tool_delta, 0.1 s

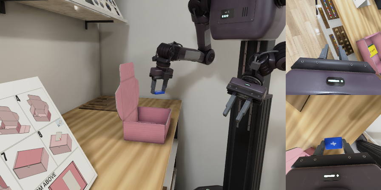R 82 208 1115, -13 97 21, 85 0 53, 57. L 291 204 683, -53 77 -35, -74 -22 63, 32. Base. Camera 1137, 0 20 98, 100 -2 0

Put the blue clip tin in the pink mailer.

R461472489505500480490 L500500500500500500500
